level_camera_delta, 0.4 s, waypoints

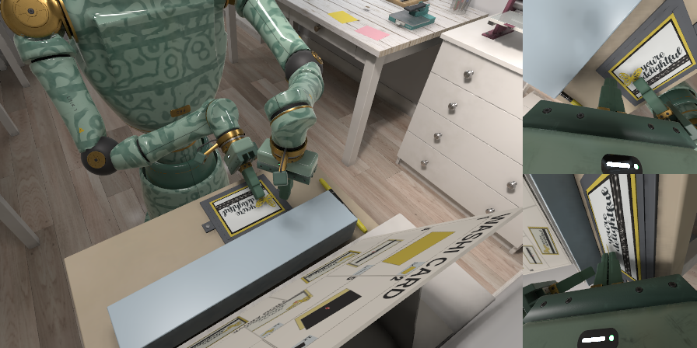R -8 591 497, 45 52 -73, -27 85 45, 1. L 50 557 470, 1 100 -1, -90 1 43, 0. Base. Camera 616, 0 73 69, 100 0 0

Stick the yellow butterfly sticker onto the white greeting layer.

R500500499500500500499 L495507501 B500500500
